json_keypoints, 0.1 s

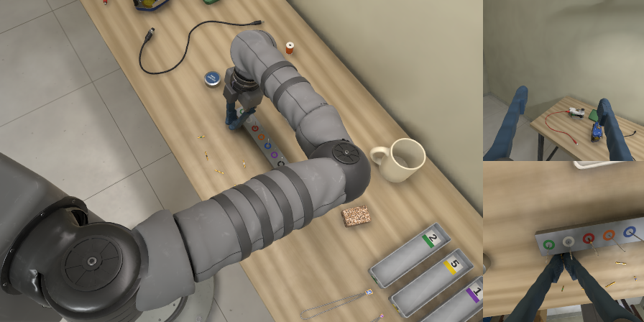R 489 -156 818, -21 11 -97, -49 -87 0, 1. L 395 533 1270, 100 4 -7, 3 -100 -5, 124. Camera 82 -417 1685, 34 20 -92, 48 -88 -1
{"right": {"points": [514.6, -169.6, 934.3, 494.3, -146.7, 817.8, 483.9, -165.4, 817.9]}, "left": {"points": [275.7, 528.4, 1278.6, 397.8, 460.9, 1266.7, 393.0, 604.7, 1273.7]}}

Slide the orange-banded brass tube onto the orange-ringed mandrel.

{"right": {"points": [513.3, -169.1, 937.0, 492.6, -146.9, 820.5, 482.9, -164.4, 820.6]}, "left": {"points": [275.8, 528.4, 1278.7, 397.8, 460.9, 1266.8, 393.1, 604.6, 1273.9]}}
